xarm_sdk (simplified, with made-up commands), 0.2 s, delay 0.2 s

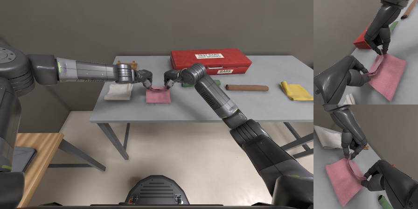R 597 -61 942, 18 12 -98, 82 52 22, 0, tips 15 39 125, 18 53 126, 6 45 63, -10 43 56, -22 42 51. L 596 45 943, 19 -12 -97, -83 51 -22, 0, tips 16 -39 125, 19 -53 126, 6 -45 63, -10 -43 56, -22 -42 51. Base. Head 0 49. Camera 87 0 1395, 64 0 -77, 0 -100 0
right.set_servo_cartesian([596.7, -60.8, 942.1, 167.3, -0.2, 122.3])
right.set_gripper_position(0)
right.move_thumb(15.2, 39.2, 125.3)
right.move_index(17.8, 53.2, 126.2)
right.move_middle(6.4, 44.6, 63.0)
right.move_ring(-10.0, 42.7, 56.3)
right.move_little(-21.9, 41.7, 51.3)
left.set_servo_cartesian([596.4, 45.3, 942.6, -167.0, 0.0, -121.6])
left.set_gripper_position(0)
left.move_thumb(15.6, -39.3, 125.4)
left.move_index(18.5, -53.3, 126.3)
left.move_middle(6.3, -44.9, 62.8)
left.move_ring(-10.1, -42.7, 55.7)
left.move_little(-21.8, -41.7, 51.1)
base.move(0.0, 0.0, 0.0)
head.move(0.0, 48.6)

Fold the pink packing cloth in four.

right.set_servo_cartesian([602.5, -61.7, 939.3, 167.8, 0.1, 122.4])
right.move_thumb(16.7, 60.4, 116.9)
right.move_index(19.9, 32.3, 117.0)
right.move_middle(6.4, 44.6, 63.3)
right.move_ring(-10.2, 42.2, 56.7)
right.move_little(-21.4, 41.3, 51.5)
left.set_servo_cartesian([601.3, 46.5, 939.5, -168.3, -0.1, -121.5])
left.move_thumb(16.6, -60.2, 117.5)
left.move_index(19.7, -32.4, 117.4)
left.move_middle(6.3, -44.7, 62.6)
left.move_ring(-10.6, -42.0, 56.0)
left.move_little(-21.4, -41.7, 51.2)
base.move(-0.1, -0.2, 0.0)
